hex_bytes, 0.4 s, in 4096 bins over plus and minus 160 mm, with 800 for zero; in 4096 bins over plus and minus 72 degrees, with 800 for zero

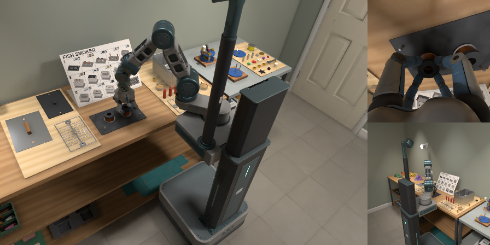R -234 1002 1164, -4 98 19, -92 -12 38, 45, tips 0 -32 157, 32 0 157, 0 32 157, -33 0 157. Base. Camera 1063, 6 68 73, 100 -9 0

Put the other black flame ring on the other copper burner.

7DE81684F8758B9804CF4800800800800800800800800800800800800800800800
